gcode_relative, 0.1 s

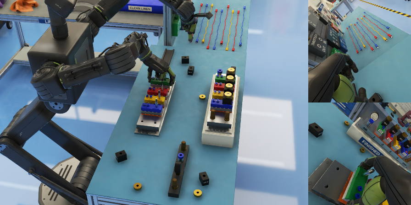R 411 82 75, 0 -1 -100, 100 -1 0, 79, tips 15 1 124, 23 95 126, 6 95 125, -10 42 56, -22 42 51. L 508 389 131, 0 3 -100, -3 -100 -3, 24, tips 17 -20 106, 16 -74 107, 7 -44 74, -10 -40 66, -21 -39 60. Base. Camera 722 -1368 1122, -18 77 -62, 98 21 -3

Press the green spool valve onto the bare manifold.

T1 G91 G1 X0.0 Y0.0 Z-2.9 A0.0 B0.0 C0.0 S63.6
